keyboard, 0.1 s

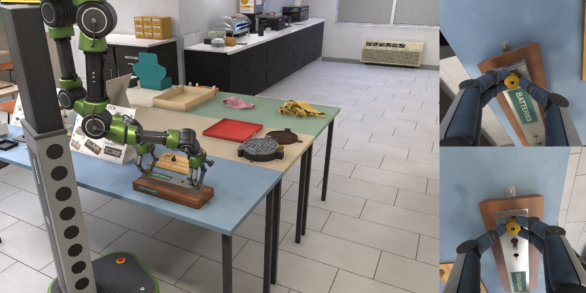R -109 812 1469, -2 100 -1, -50 -1 -86, 15, tips 0 -18 144, 12 14 146, -12 14 146. L -352 813 1609, -1 100 0, 81 1 58, 15, tips 0 17 144, 12 -15 146, -12 -14 145. Base. Camera 902, -1 40 92, 100 2 0

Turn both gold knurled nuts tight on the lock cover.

R> a1 s1 e9 x15 thumb 0 -2 1 middle 0 1 1 L> e9 x15 thumb 0 1 1
